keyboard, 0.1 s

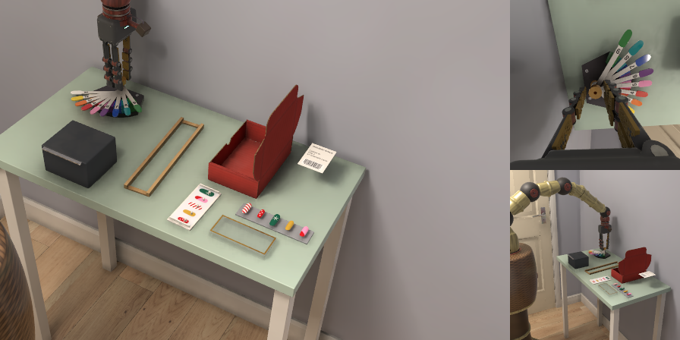R -263 976 1443, 0 100 1, -48 1 -87, 36. Camera 1043, 5 66 75, 100 -8 0

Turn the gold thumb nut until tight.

> s1 k1 q12 x36
